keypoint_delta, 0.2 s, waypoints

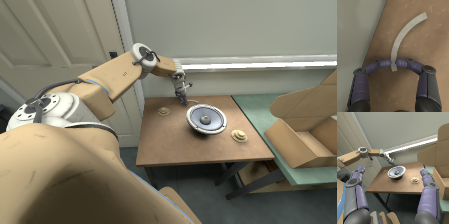R 367 168 25, -32 7 94, 89 36 28, 126, tips 0 -74 146, 0 74 147. L 105 520 624, 25 94 25, 49 10 -87, 7, tips 0 13 130, 0 -10 130. Base. Head 47 45. Camera 523, 0 71 71, 100 0 0

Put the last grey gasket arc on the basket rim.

R500500499500500501500500501 L502471493497500507503501494t500495498i500507497 E499500
